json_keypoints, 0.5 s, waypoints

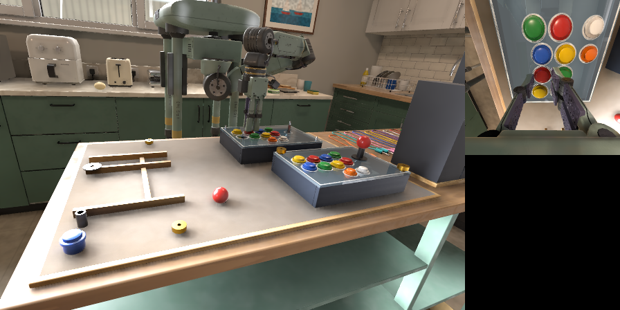R 534 10 98, 0 -1 -100, 100 -3 0, 31. Base. Camera 1235 -357 305, -85 38 -38, 38 92 8
{"arm": {"points": [533.4, 11.0, 217.5, 508.1, 11.3, 97.5, 559.2, 9.6, 97.6]}, "base": [0.0, 0.0, 0.000]}

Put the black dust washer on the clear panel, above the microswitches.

{"arm": {"points": [562.5, -167.5, 230.5, 537.5, -164.6, 110.4, 588.2, -171.2, 110.6]}, "base": [-0.2, 0.0, 0.000]}
